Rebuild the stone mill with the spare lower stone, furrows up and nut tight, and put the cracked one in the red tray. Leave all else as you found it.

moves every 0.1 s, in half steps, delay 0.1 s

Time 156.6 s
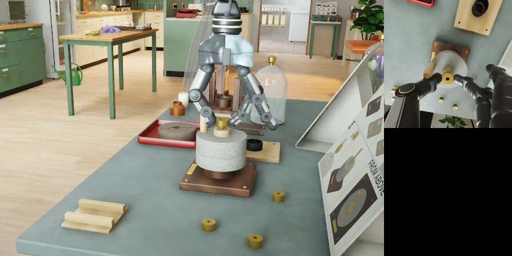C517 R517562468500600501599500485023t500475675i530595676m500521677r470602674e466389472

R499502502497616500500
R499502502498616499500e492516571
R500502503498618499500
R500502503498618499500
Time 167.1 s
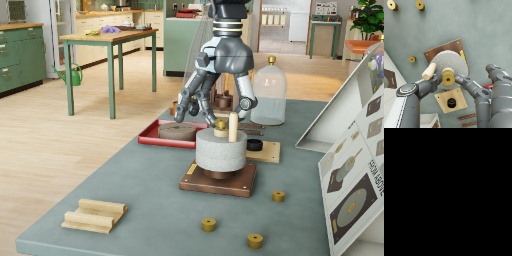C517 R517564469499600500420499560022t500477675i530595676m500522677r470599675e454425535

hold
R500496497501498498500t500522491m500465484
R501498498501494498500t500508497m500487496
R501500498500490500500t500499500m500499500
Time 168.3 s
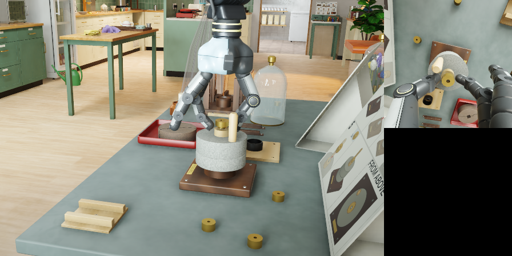C517 R517565468500600500400500498035t500470675i530604672m500528678r470606671e459410520

R498498503499406502500i500512491r500512491
R499500502502406501500i500509492r500509493
R501500498502406501500i500506495
R500500497502404501500i500503497
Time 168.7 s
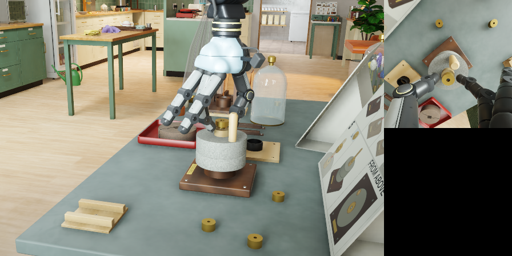C517 R517564469500600500424500435038t500468676i530622660m500530678r470623659e462402509

R499498502500402500500i500505496r500501499
R499500502500400500500i500503497e509480454
R500500500502398501500i500502498
R500500500502394501500
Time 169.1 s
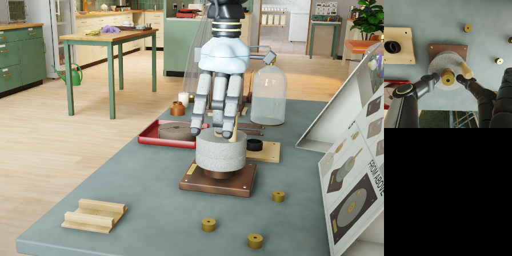C517 R517564468500600500485500401038t500468676i530624658m500530678r470624658e464397498

R498500499502390501500
R501498498500388500500
R504500501502386501500
R503500502502386501500m500499500
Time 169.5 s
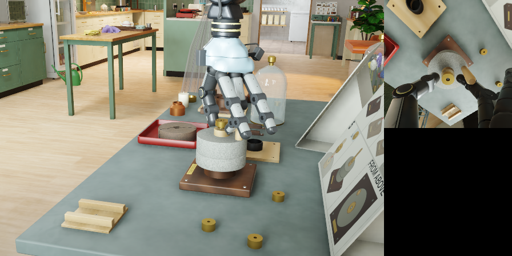C517 R517564468500600500559500419038t500468676i530625657m500530678r470623658e465393487

R502500501502386501500
R500500503502388501500
R499500504502388501500
R498500506500386500500
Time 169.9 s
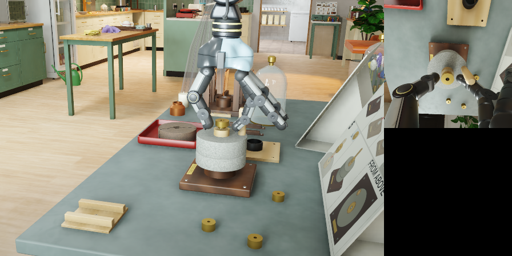C517 R517564468500600500599500487038t500468676i530625657m500530678r470623658e467391474

R499500502500386500500
R498500503502388501500
R496500502502388501500e504502454
R496500502500386500500
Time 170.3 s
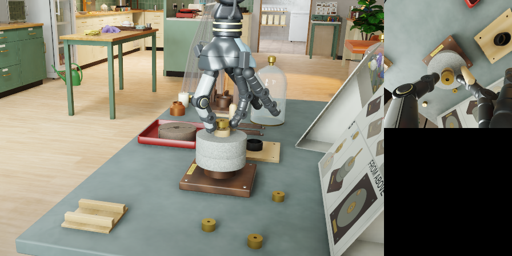C517 R518564468500600500577500563038t500468676i530625657m500530678r470623658e468390463

R495500504500386500500
R494502501500388500500
R494502498502388501500
R494502498500386503500
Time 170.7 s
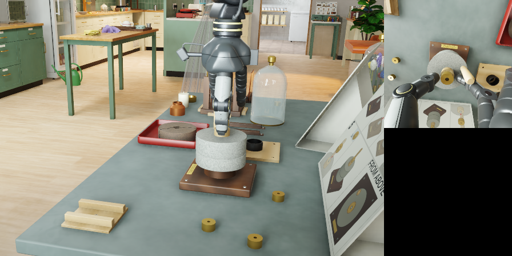C517 R518564469501600500507500600038t500468676i530625657m500529678r470623658e468391454

R494500498500394500500
R495502496500416500500
R495502496500442500500m500498500
R495502496502472501500
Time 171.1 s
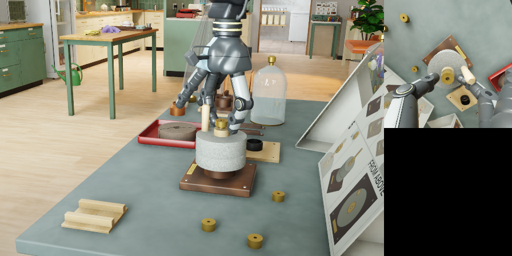C517 R518564469500600500439500579039t500468676i530625657m500530678r470623658e468393443

hold
hold
R495500496499500502500m500497499
hold
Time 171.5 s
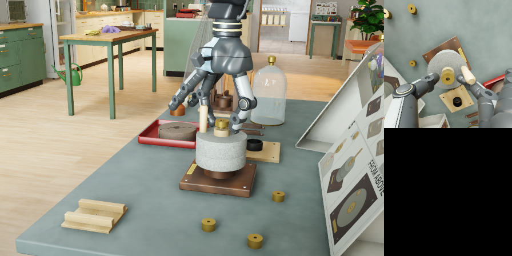C517 R518564469500600501429500570039t500468676i530625657m500530679r470623658e468394440

Rm500497499
R498502496500502500500t500501500
R498500496t500505500m500495500
R497498498500504500500t500508500m500492500
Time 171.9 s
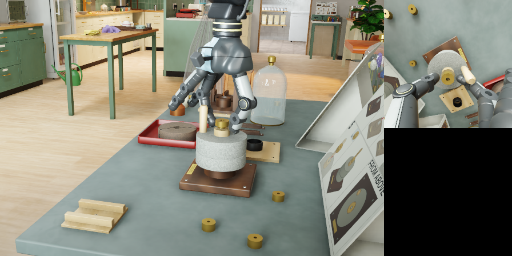C517 R518564469500600500429500570038t500468676i530625657m500530678r470623658e468394441

R495498496500508500500t500506500m500489500
R498498496499514502500t500506500m500494500
R498500496499526502500t500500499m500493499
R497502498500540500500t500509497i500498502m500488496r500500499
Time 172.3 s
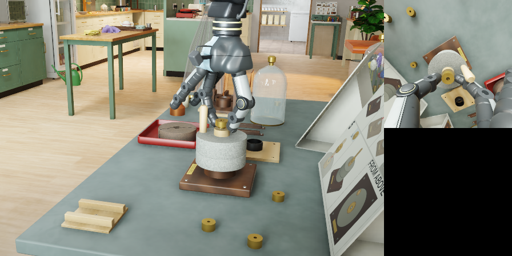C517 R518563469500600500434500575026t500474677i530625657m500524679r470623658e468393441

R496502499500566500500t500519493i500494505m500472488r500497502
R498500499500592500500t500528488i500493506m500460479r500494505
R498500499499608502500i500492506r500493505
R498500499500612500500t500527488i500492506m500461480r500494504
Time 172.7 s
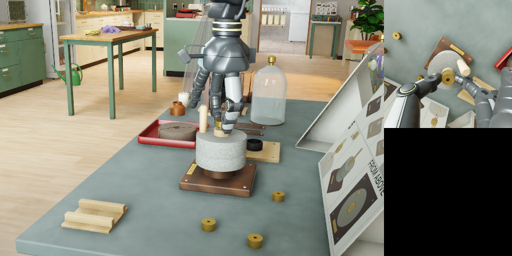C517 R517564468500600500481500598022t500476676i530619662m500522678r470615665e468392448

R497498500500612500500i500492506r500496503
R497498500500612500500i500492505
R499498502499612502500t500526489i500492505r500502499
R499498502497614500500i500492505
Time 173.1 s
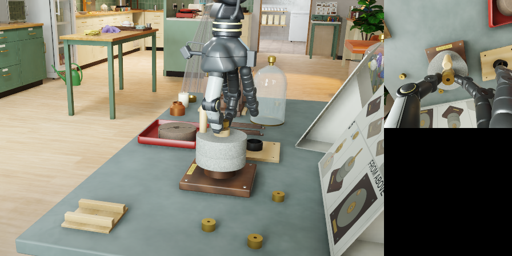C517 R517564468500600501558499582022t500476675i530609669m500522678r470608670e468390458

R499498502497612500500i500492505
R499498502498612499500i500492504
R499498502500612500500
R499498502500612500500
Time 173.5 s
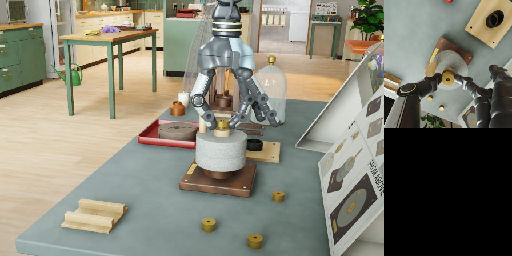C517 R517564468500600500599500514022t500476676i530599674m500522678r470609670e467390469

R500498503500612500500i500496501m500462481r500499500e492508564
R500498503498612499500
R502498501497612500500i500498501r500498501
R502498501497614500500r500494503
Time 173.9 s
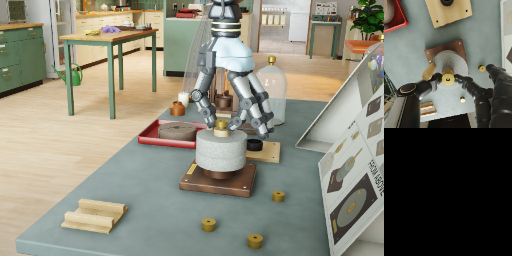C517 R517564468500600501578500438022t500476676i530594676m500522678r470607670e466392480

R502498501499614502500
R503498500498612499500
R503498500498610499500r500495503
R503498500498606499500
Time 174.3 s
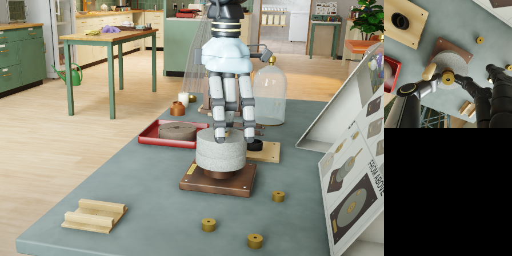C517 R517564468500600500509500400022t500476676i530595676m500522678r470601673e465395493

R503498500499604502500
R504498498499600502500
R504498498500598500500
R502498497500596500500
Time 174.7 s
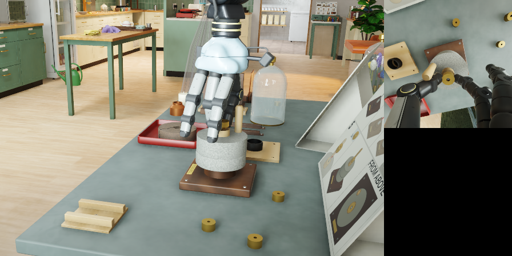C517 R517564469500600500440500420022t500477676i530595676m500522678r470598676e462399505

R502496497500596500500
R502496497500596500500e489530549
R501498496500596500500e487538555
R501498496500594500500e479562579
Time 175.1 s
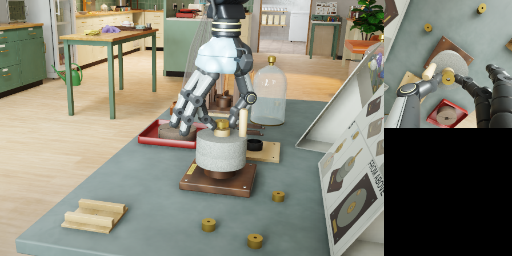C517 R517564469500600500403500476022t500477676i530595676m500522678r470598676e460405514

R501498496500594500500t500524489m500463481r500501499e469588599
R501496496500592500500e465604601
R501496496500580500500e474572565
R501496496500564500500t500525489m500462481r500498501
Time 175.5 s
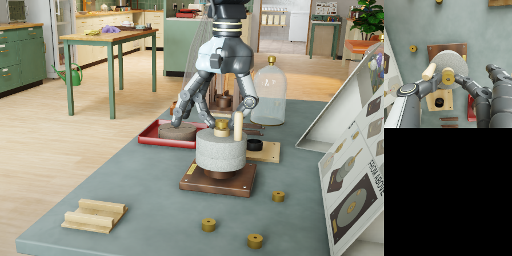C517 R517564469500600500409500540022t500477675i530595676m500522678r470598675e455421532

R500496497500538500500
hold
R500496497
hold
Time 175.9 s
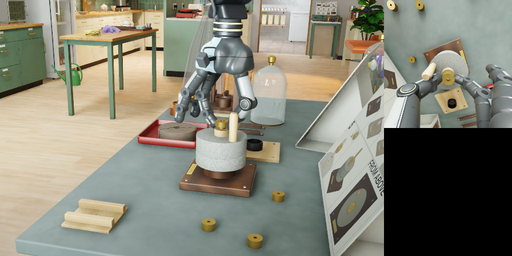C517 R517564469499600500420499560022t500477675i530595676m500522678r470596676e454426535

Rt500519493m500470487
R500498497501498498500t500506498m500489497
R500498497501496498500t500499500m500499500
R500500497500492500500m500500499
R498500499500486500500t500499500m500500499e498500503
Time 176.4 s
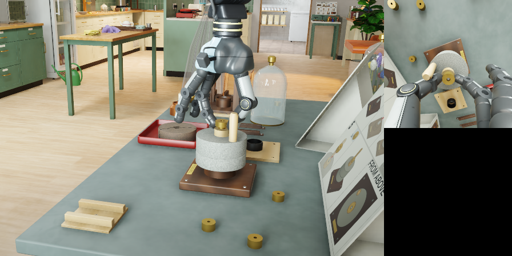C517 R517564469500600500419500559025t500476676i530595676m500524679r470596676e454425535

R498500499500472500500
R498500499500456500500t500497500m500501500
R498502499500434500500t500493500i500510495m500505500r500510495e517448457
R498502499500418500500t500493500i500517491r500517490e531412418
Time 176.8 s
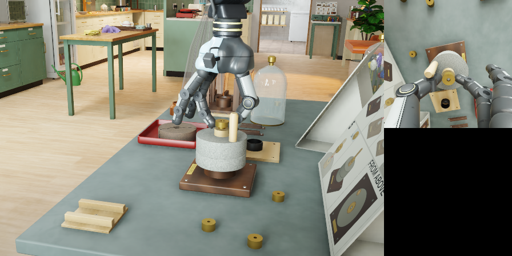C517 R517564468500600500409500542029t500474676i530595676m500526678r470596676e454424534

R500498497502408501500t500496500i500517490r500516490e536394390
R500496500502406501500i500516489m500501500r500514490e527420406
R500498503500406500500i500514490r500513490
R500500503500406500500i500511492r500510492
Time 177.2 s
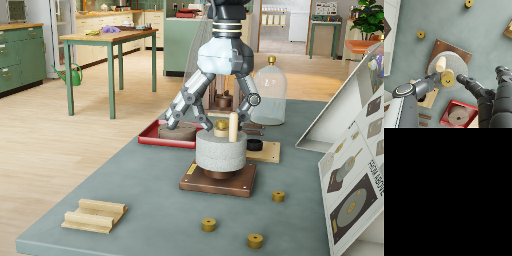C517 R517564468500600500402500480038t500468676i530613666m500530678r470614666e460407516

R499500502500406500500i500506495r500506495
R500498497502406501500r500503497
R498500499502406501500i500502498
R500500500502404501500
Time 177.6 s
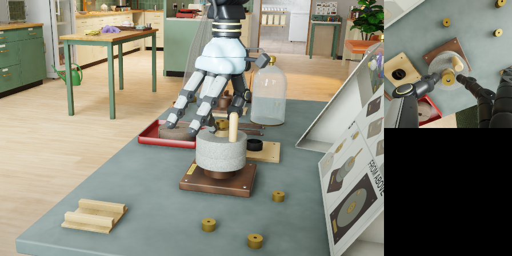C517 R517564468500600500436500423038t500468676i530622659m500530678r470623658e462401507

R500500500500400500500
R498500499500396500500e508480452
R499498502502394501500
R499498502502390501500
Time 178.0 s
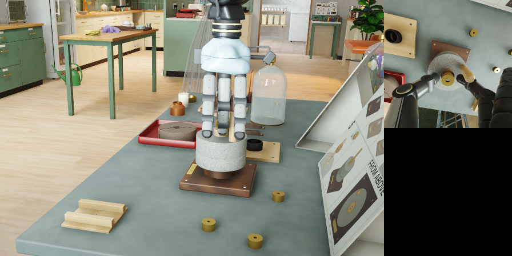C517 R517565468500600500504500400038t500468676i530623659m500530678r470624657e464396496

R503500500502388501500
R503500500502388501500m500498500
R503500502502388501500m500498499
R502500504502386501500
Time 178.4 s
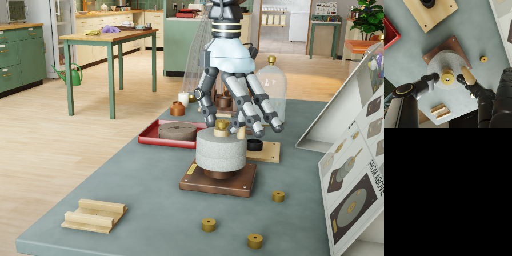C517 R517565468500600500567500426039t500468676i530623659m500530678r470624657e466393484

R500500503502386501500
R499500504502388501500
R498500503500388500500
R498500503500386500500
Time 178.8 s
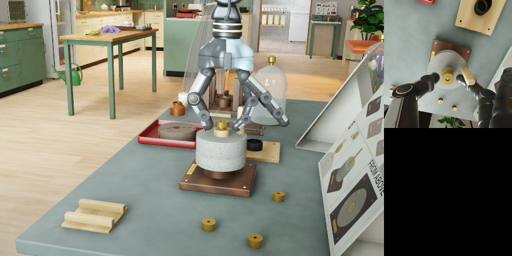C517 R517564468500600500600500507038t500468676i530623659m500530678r470624657e467391472

R498500503502386501500
R498500503502386501500
R496500502502388501500e502502454
R496500502500388500500m500498500
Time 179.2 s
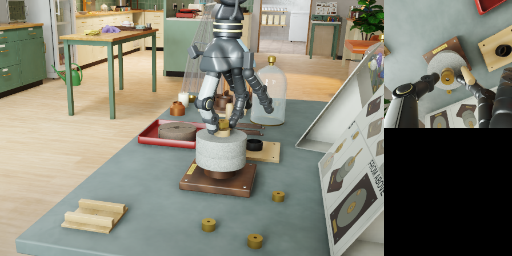C517 R518564468500600500563500578038t500468676i530623659m500530678r470624657e468391461

R496500502500388500500
R496500499500386500500
R494500498502386501500
R494500498502396501500m500499500
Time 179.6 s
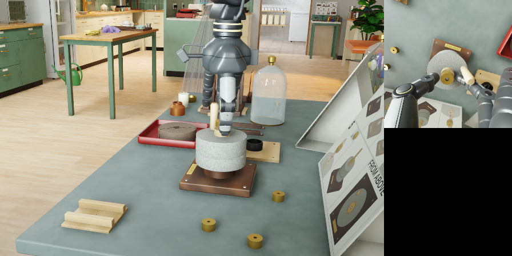C517 R518564469500600500487500599038t500468676i530623659m500529678r470624657e468392452

R495500496500416500500
R495502496500442500500
R497502498502472501500
hold
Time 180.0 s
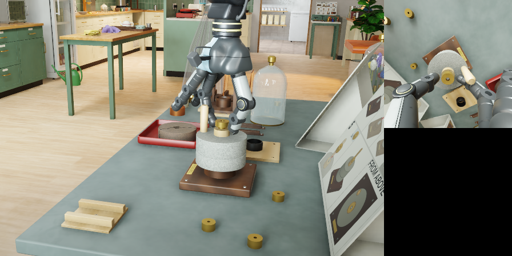C517 R518564469500600500435501576038t500468676i530623659m500530678r470624657e468393443

hold
hold
R497498498t500503500i500502498m500496500
R498498496500506500500t500507500m500493500
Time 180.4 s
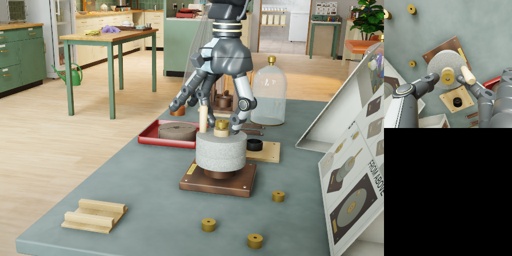C517 R518564469500600500429500571038t500468676i530623659m500530678r470624657e468394441

R498498496500510500500t500510500m500490500
R497500498499516502500t500505500m500494500
R497500498499530502500t500501500m500493500
R497502498500546500500t500506498i500502498m500490497r500499501
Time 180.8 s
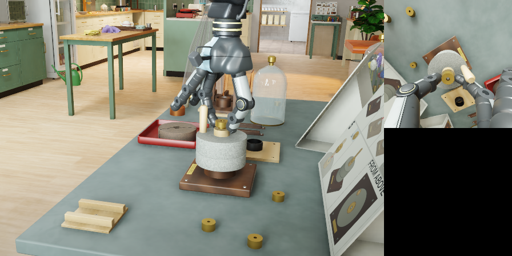C517 R518564469500600500434500575027t500474676i530622659m500524679r470624657e468393442

R498500499500572500500t500518493i500499501m500474489r500496504
R498500499500598500500t500528487i500495504m500461479r500493506
R498500499499612502500t500527488i500492506r500492506
R498498499497612500500i500491507r500492506
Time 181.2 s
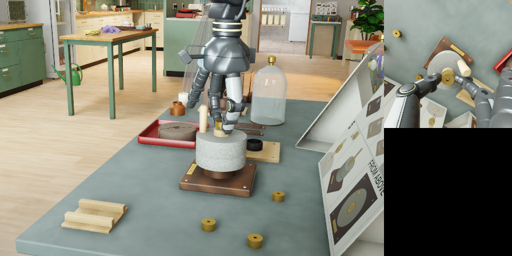C517 R517564468500600501477499597023t500476676i530620661m500522678r470621660e468392448

R500498500498612499500t500528487i500492506m500459478r500492506
R500498500498612499500i500492505r500492505
R499498502500612500500i500496503r500492505
R499498502499612502500t500528488i500497502r500492505
